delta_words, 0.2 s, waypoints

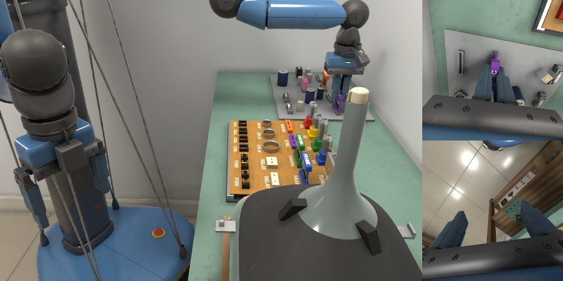R -221 360 438, 0 100 0, 66 0 75, 94. L 356 415 949, 0 100 1, -100 0 6, 11. Base. Camera 1221, -1 51 86, 100 2 0

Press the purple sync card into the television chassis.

R right 0 L right 0 tipaway 0 close 11 B500500500
